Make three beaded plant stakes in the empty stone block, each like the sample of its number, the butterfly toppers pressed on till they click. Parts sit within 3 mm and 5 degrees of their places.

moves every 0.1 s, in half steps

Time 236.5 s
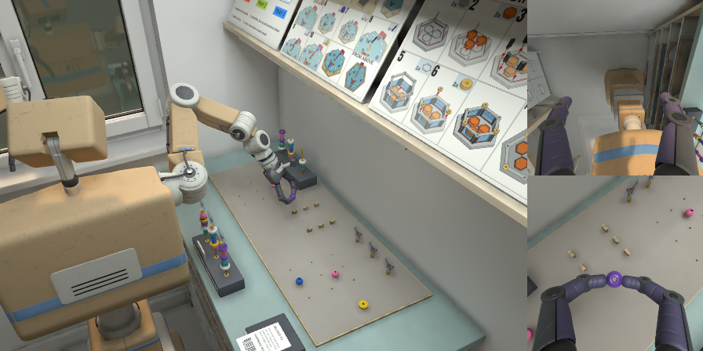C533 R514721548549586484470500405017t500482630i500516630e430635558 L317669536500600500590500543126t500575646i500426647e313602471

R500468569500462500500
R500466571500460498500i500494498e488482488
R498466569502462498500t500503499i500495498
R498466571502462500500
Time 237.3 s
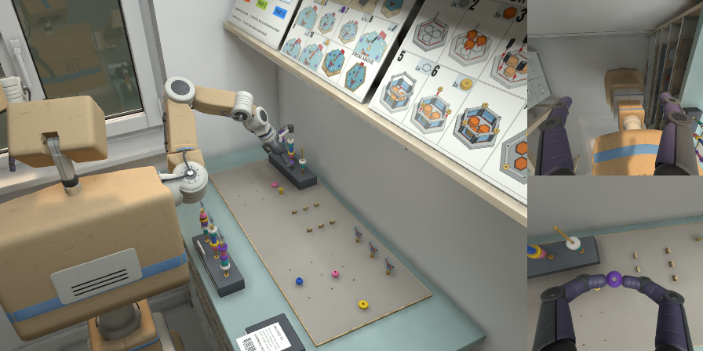C533 R514708581549586514527500404018t500481630i500516630e429629555 L317669536500600500590500543126t500575646i500426647e313602470

R501470563500464500500
R504474558502464500500
R507476552502468500500
R511482542502472500500t500502500i500497499
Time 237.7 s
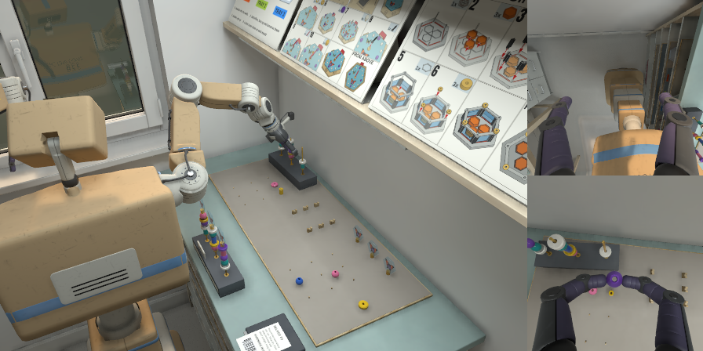C533 R515703594544586525550500414018t500481630i500516631e434627554 L317669536500600500590500543126t500575646i500426647e313602470

R514486535502474500500i500498499
R518490527502476500500
R521494520502480498500t500501499
R516496511502486498500
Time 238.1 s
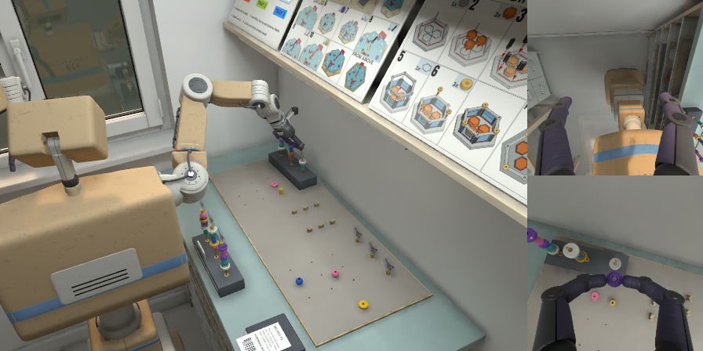C533 R520702600540586533564500423019t500481630i500516631e442627555 L317669536500600500590500543126t500575646i500426647e313602470

R511496506500490500500
Rt500502499i500496498
Rt500503499i500495498
hold
R498496498t500504499i500495498
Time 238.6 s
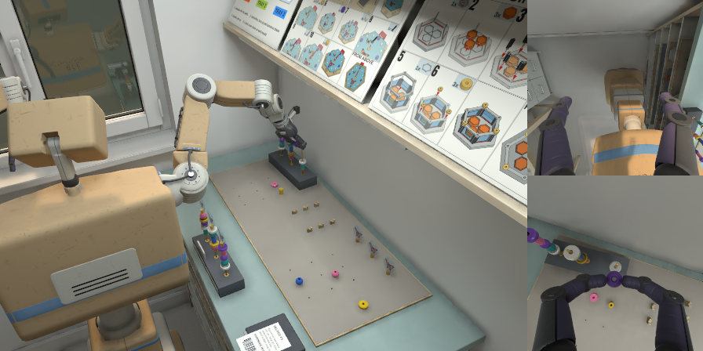C533 R521702601539586534566500425018t500481630i500516631e445627555 L317669536500600500590500543126t500575646i500426647e313602470

Re504496499
Ri500496498
Rt500502499
Ri500497499
R500498498t500501499i500498499
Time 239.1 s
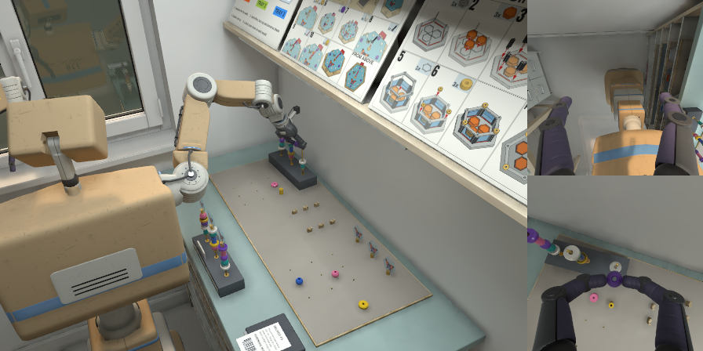C533 R521702601539586534566500425018t500481631i500516631e445626555 L317669536500600500590500543126t500575646i500426647e313602470

R510498504
R521498510
R523500510t500502499
R519502507i500496499
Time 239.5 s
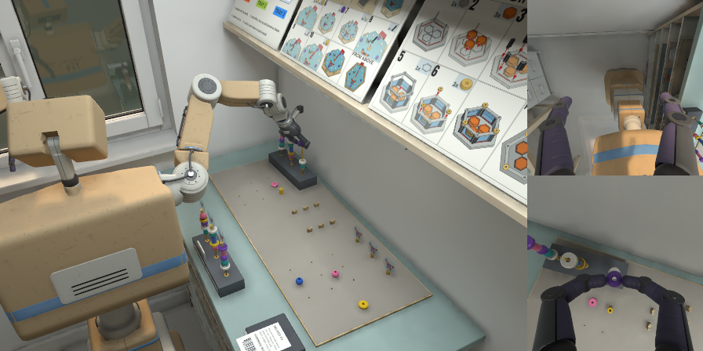C533 R524703603538586534566500425019t500481630i500516631e449628555 L317669536500600500590500543126t500575646i500426647e313602470

R510506504t500503499
R502510498i500496498
R498514498
R498520498t500502499i500497498
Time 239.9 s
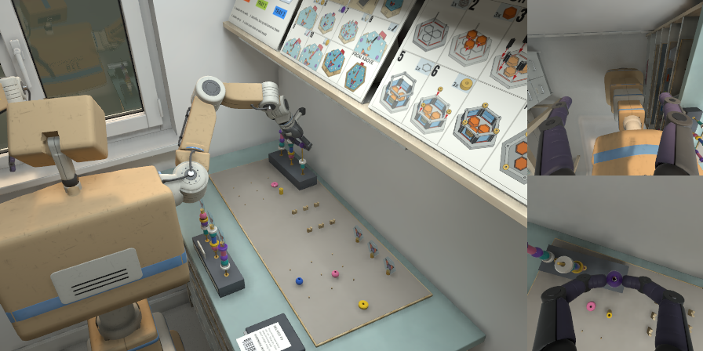C533 R526706604538586534566500425018t500481630i500516631e451630556 L317669536500600500590500543126t500575646i500426647e313602470

R500534498
R500546498i500497499
R500546498i500496499
R498538500i500496498
